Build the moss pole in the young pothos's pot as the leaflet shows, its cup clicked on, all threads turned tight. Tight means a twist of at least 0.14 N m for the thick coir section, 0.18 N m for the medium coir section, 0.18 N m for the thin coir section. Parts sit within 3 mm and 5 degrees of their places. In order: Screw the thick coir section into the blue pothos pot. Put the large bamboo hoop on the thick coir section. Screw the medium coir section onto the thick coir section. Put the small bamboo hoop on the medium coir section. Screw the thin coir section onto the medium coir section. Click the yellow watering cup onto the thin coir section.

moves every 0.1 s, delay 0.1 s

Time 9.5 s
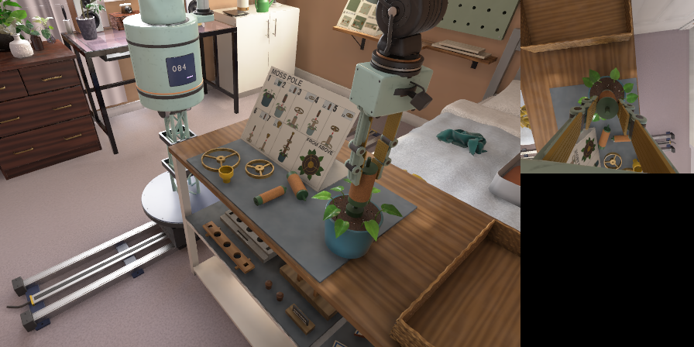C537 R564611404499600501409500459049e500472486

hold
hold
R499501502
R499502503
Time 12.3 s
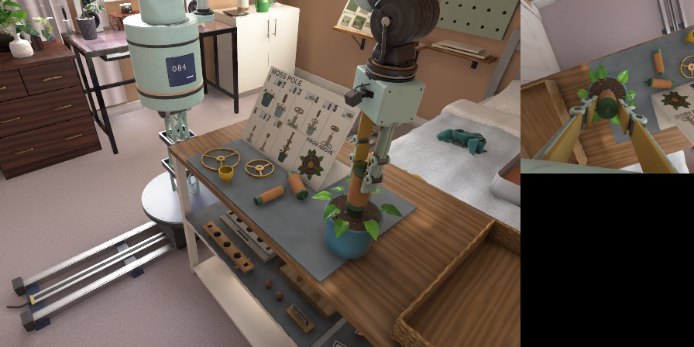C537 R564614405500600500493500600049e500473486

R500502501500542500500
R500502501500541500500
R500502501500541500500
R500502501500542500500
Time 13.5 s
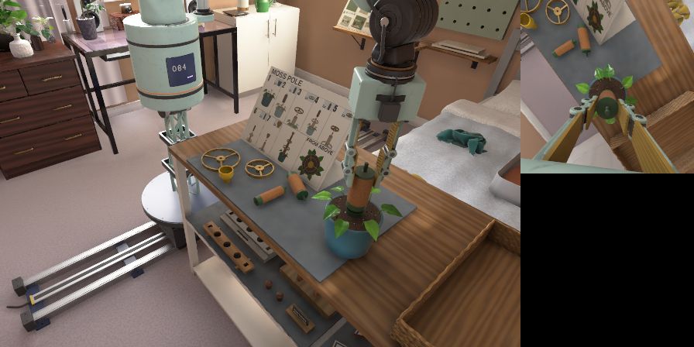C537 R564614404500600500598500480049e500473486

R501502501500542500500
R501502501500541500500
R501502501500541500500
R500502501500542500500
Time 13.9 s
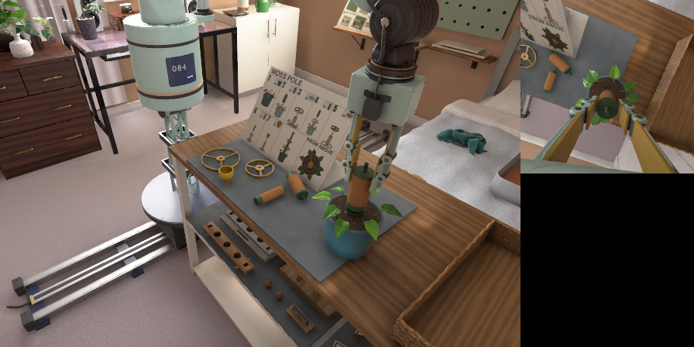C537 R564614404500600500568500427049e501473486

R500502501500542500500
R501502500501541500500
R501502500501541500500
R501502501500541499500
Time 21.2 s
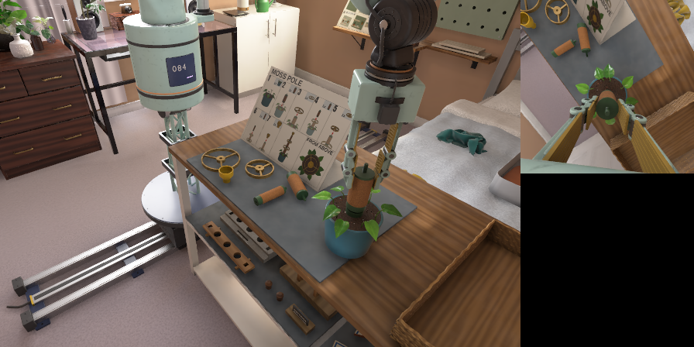C537 R564615405500600500598500480048e500473486

R500500501500542500500
R500500501501541500500
R500500501501541500500
R500500501501541500500
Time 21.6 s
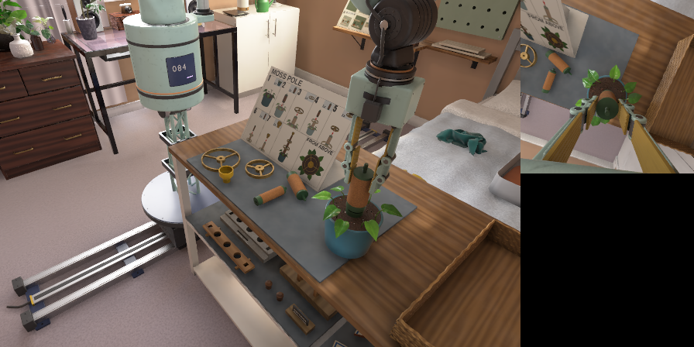C537 R564615405500600500569500427048e501473486

R500500501500541500500
R500500501500541500500
R500500501501542500500
R500500500501542500500
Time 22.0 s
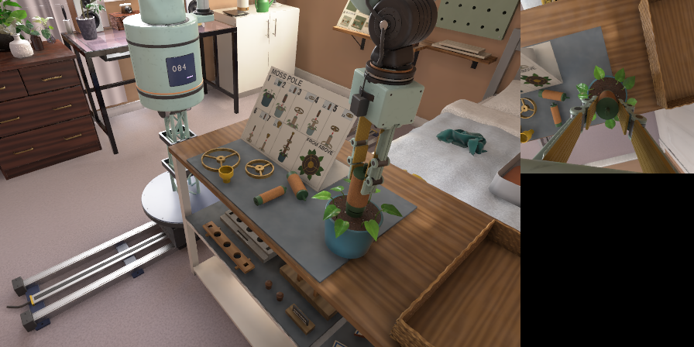C537 R564615405500600500514500401048e501473486

R500500501500541500500
R500500501500541500500
R500500500500541500500
R500500500500536500513
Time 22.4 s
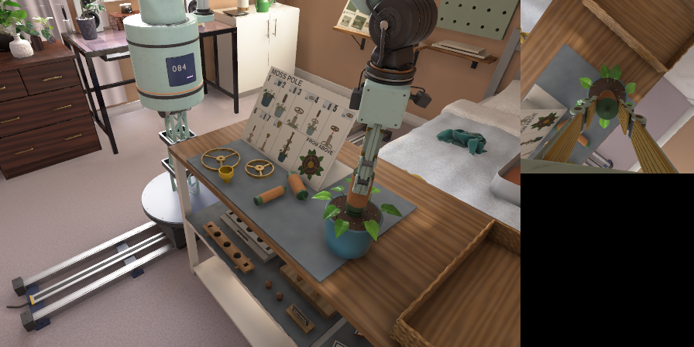C537 R564615405500600500454500411048e501473486

R500500500500521500500
hold
hold
hold
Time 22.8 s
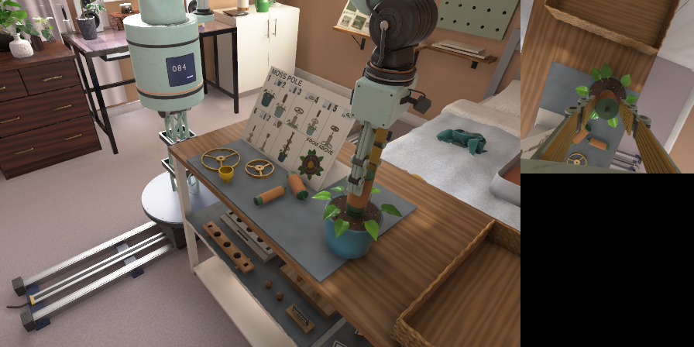C537 R564615405500600500438500421062e501473486

hold
R500500500500495500500
R500500500500479500500
R500500500500465500500
R500500500500459500500
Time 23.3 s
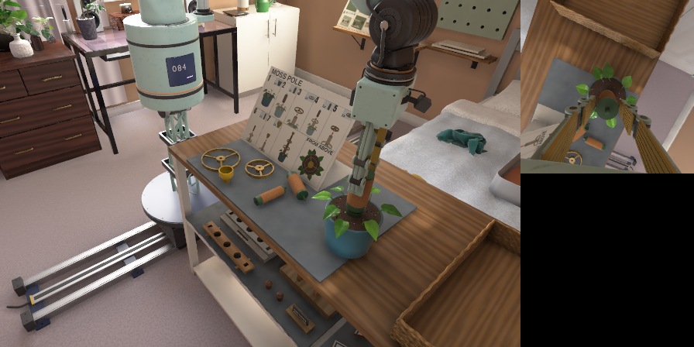C537 R564615405500600500455500411062e501473486

R500500500500459500500
R500500500500459500500
R500500500500459500500
R500500500500459500500
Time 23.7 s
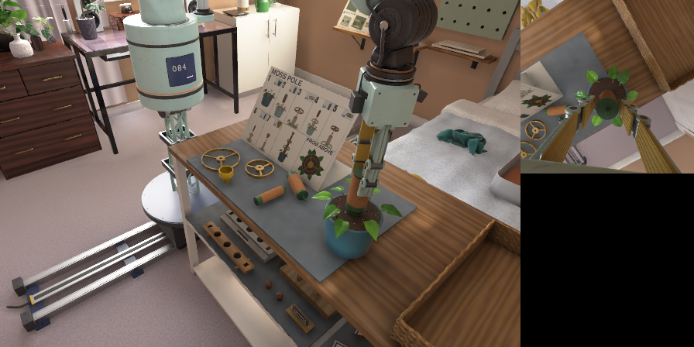C537 R564615405500600500515500401062e501473486

R500500500500459500500
R500500500500458500500
R500500500500459500500
R500500500500459500500
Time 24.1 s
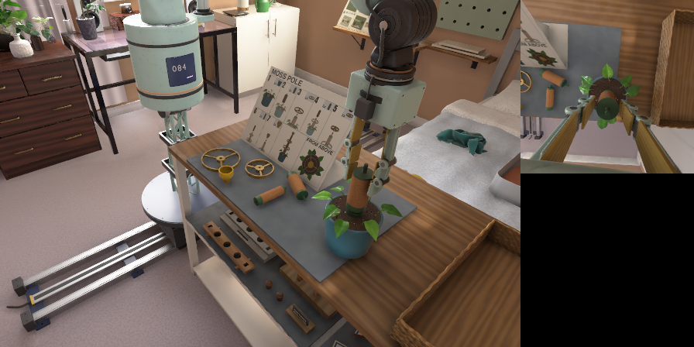C537 R564615405500600500570500428062e501473486

R500500500500459500500
R500500500500459500500
R500500500500459500500
R500500500500459500500
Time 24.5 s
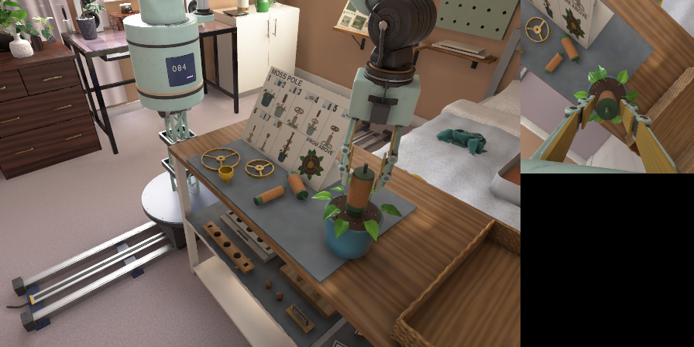C537 R564615405500600500598500482062e500473486

R500500500500459500500
R500500500500459500500
R500500500500459500500
R500500500500459500500
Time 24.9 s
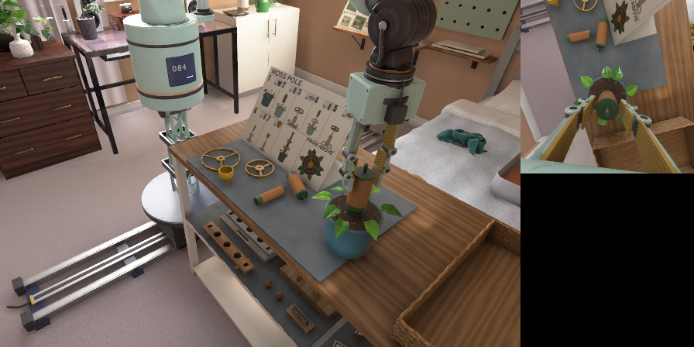C537 R564615405500600500591500542062e500473486

R500500500500459500500
R500500500500459500500
R500500500500459500500
R500500500500459500500
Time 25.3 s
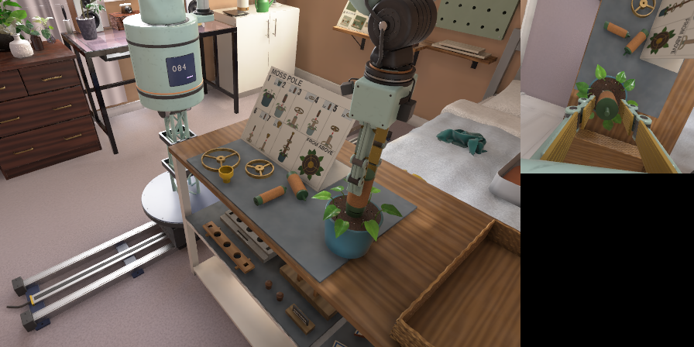C537 R564615405500600500550500587062e500473486

R500500500500459500500
R500500500500459500500
R500500500499459500500
R500500500499459500500
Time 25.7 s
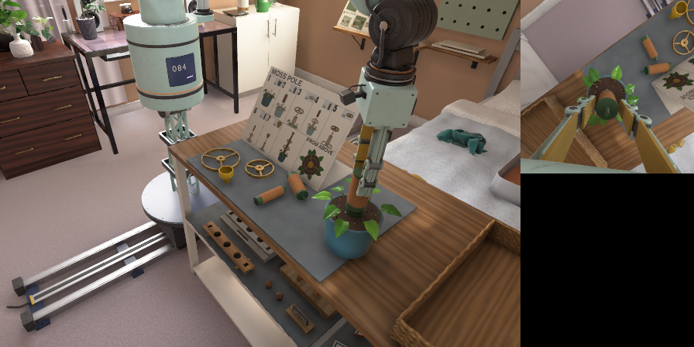C537 R564615405500600500491500600062e500473486

R500500500500459500500
R500500500500459500500
R500500500500464500500
R500499500500479500500
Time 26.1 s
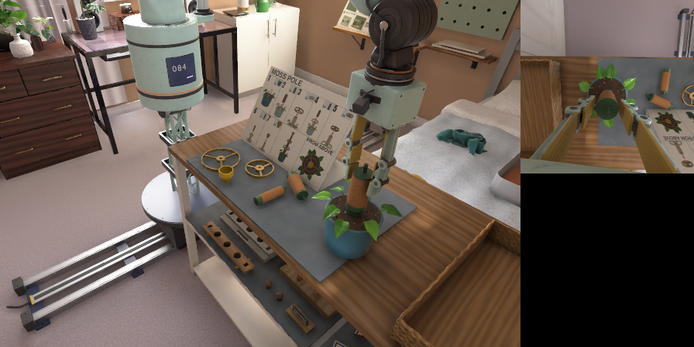C537 R564615405500600500435500576062e501473486

hold
hold
hold
R500500500500500500481
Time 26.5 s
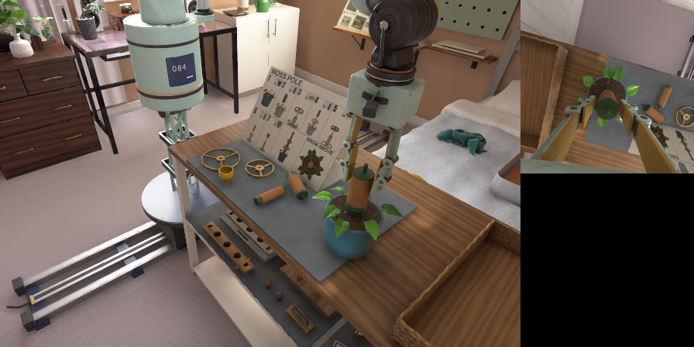C537 R564615405500600500427500568062e501473486

hold
hold
hold
R500500501500505500500
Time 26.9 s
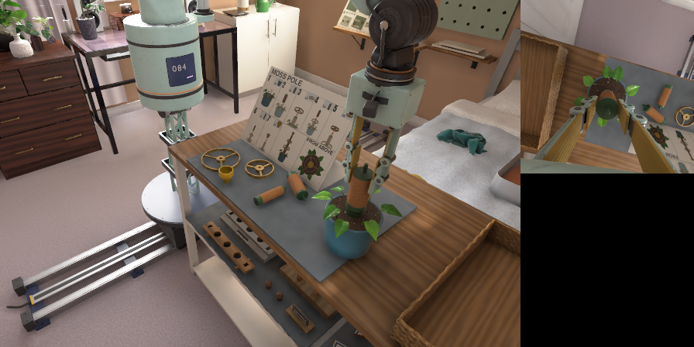C537 R564615405500600500427500568049e501473486

R500500500500521500493
R500501500500535500504
R500501500500541500500
R500501501500541500500
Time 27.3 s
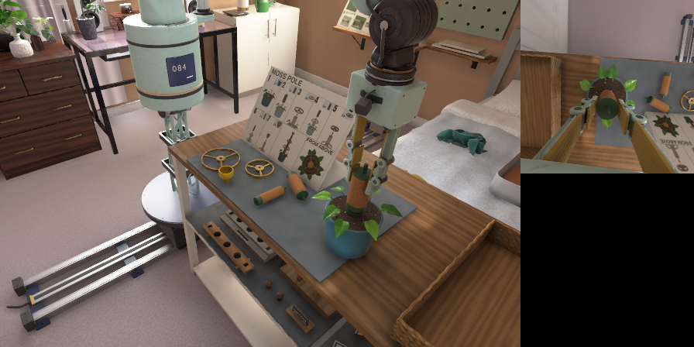C537 R564615405500600500455500589049e501473486

R500501501500541500500
R500501500500541500500
R500501500500541500500
R500501500500541500500
